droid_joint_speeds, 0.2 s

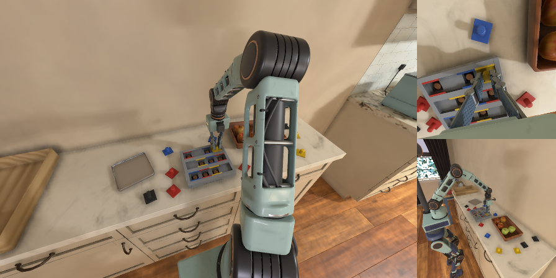R joints 24 35 17 98 -13 49 -2, 534 -102 62, 1 0 -100, 0 -100 0, 18. Torso joints 395. Base. Camera -1 110 637, 70 -22 -68, -30 -95 0

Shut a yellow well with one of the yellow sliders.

[0.01, -0.01, 0.01, 0.01, 0.01, -0.01, -0.01, 0.79, 0.000, 0.000, 0.000, 0.00]
